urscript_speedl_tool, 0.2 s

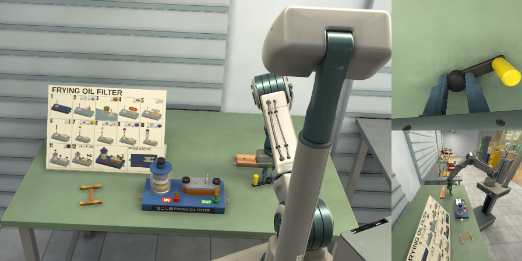R 319 1041 1310, 1 100 -1, -100 0 -6, 22. Base. Camera 1060, 2 54 84, 100 -4 0

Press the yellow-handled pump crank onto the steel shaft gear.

speedl(in_tool([0.000, 0.000, 0.000, 0.00, 0.00, 0.00]), a=5)
rq_move(227)
set_base([0.000, 0.000, 0.00])
